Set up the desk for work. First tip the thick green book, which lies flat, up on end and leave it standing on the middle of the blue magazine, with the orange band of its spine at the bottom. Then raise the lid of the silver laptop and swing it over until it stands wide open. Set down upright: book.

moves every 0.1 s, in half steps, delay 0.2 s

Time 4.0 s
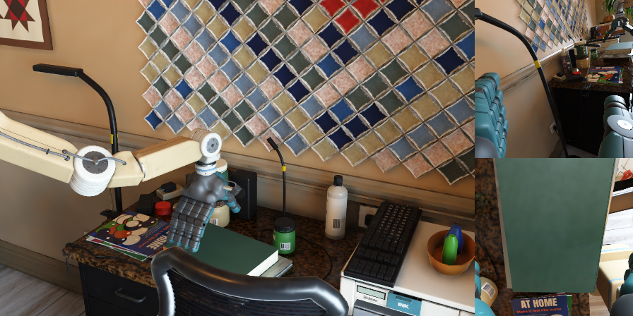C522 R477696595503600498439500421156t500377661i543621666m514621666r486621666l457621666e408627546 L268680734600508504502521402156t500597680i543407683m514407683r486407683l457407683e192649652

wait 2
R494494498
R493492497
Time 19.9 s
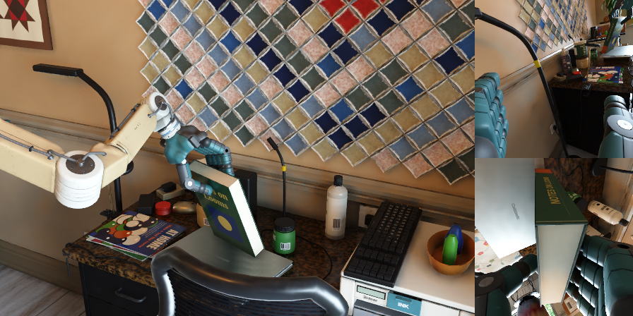C522 R481656596558582505560453565037t500464679i543527683m514527683r486527683l457527683e410618518 L268680734600508504502521402156t500597680i543407683m514407683r486407683l457407683e192649652

R508470521491466501500
R501472522491464501500
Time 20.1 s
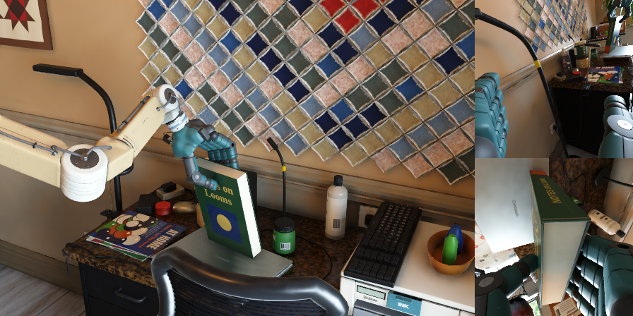C522 R484653598553584507554460574038t500464679i543527683m514527683r486527683l457527683e411616521 L268680734600508504502521402156t500597680i543407683m514407683r486407683l457407683e192649652

R497474523491464501500
R495476522492466499500
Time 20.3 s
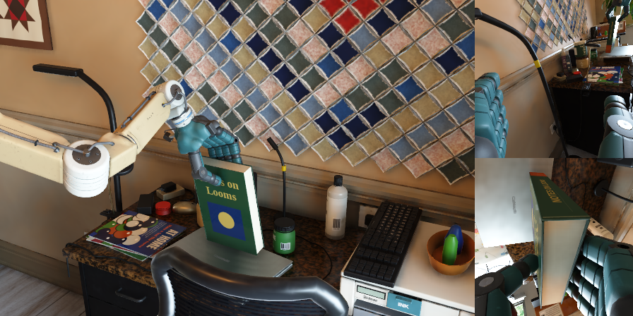C522 R486651601550586511541465584038t500464679i543527683m514527683r486527683l457527683e413615524 L268680734600508504502521402156t500597680i543407683m514407683r486407683l457407683e192649652

R490478524492466499500
R485480524492466499500
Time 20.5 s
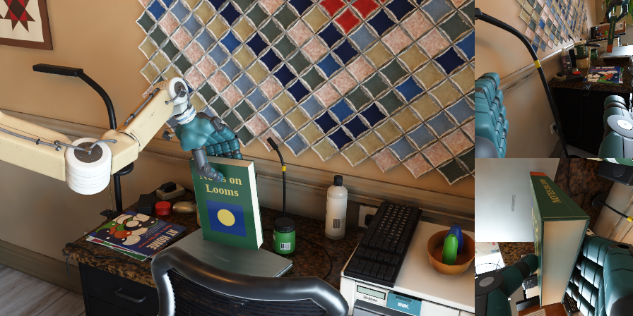C522 R486650604547587515530469590038t500464679i543527683m514527683r486527683l457527683e413614526 L268680734600508504502521402156t500597680i543407683m514407683r486407683l457407683e192649652

R478482525493466497500
R474484526493464497500
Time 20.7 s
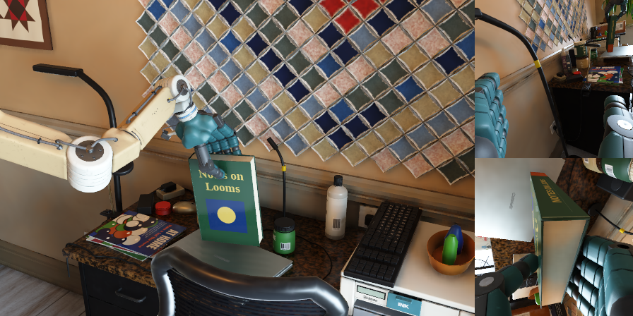C522 R486649607545588517517472595038t500464679i543527683m514527683r486527683l457527683e413614528 L268680734600508504502521402156t500597680i543407683m514407683r486407683l457407683e192649652

R471484527493464497500
R468484528493464497500
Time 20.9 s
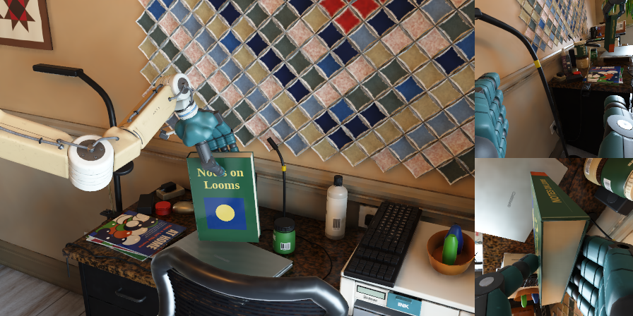C522 R484649610543588520505475597038t500464679i543527683m514527683r486527683l457527683e413614528 L268680734600508504502521402156t500597680i543407683m514407683r486407683l457407683e192649652

R467484527493464497500
R465484526494464498500
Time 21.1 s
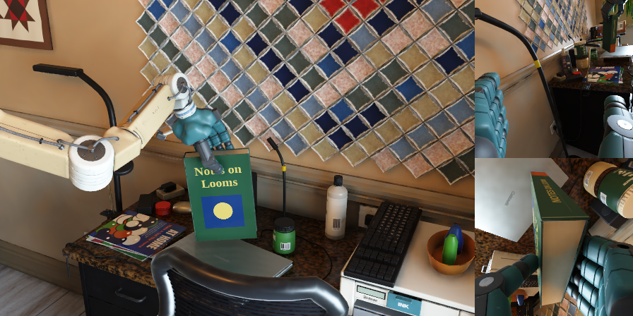C522 R481649613540589523491478597038t500464679i543527683m514527683r486527683l457527683e413615530 L268680734600508504502521402156t500597680i543407683m514407683r486407683l457407683e192649652

R458486526495464496500
R454486526493464495500
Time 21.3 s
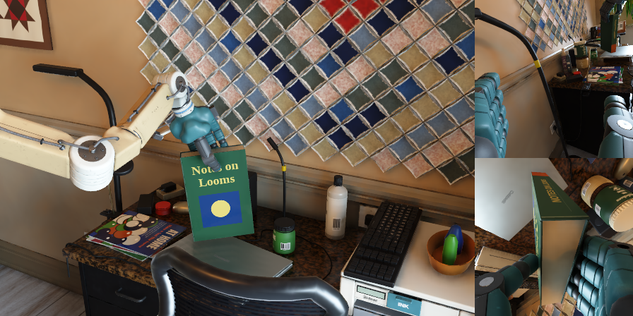C522 R478648616537589526477481596037t500464679i543527683m514527683r486527683l457527683e413615531 L268680734600508504502521402156t500597680i543407683m514407683r486407683l457407683e192649652

R450488524493464495500
R448486524495464496500
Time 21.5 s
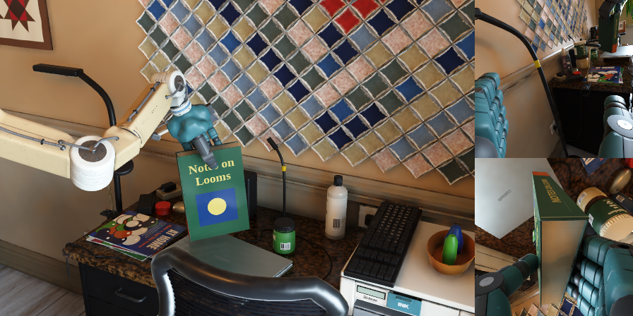C522 R475648619535589529467483593037t500464679i543527683m514527683r486527683l457527683e413616531 L268680734600508504502521402156t500597680i543407683m514407683r486407683l457407683e192649652

R451488522497464497500
R456488522498464495500
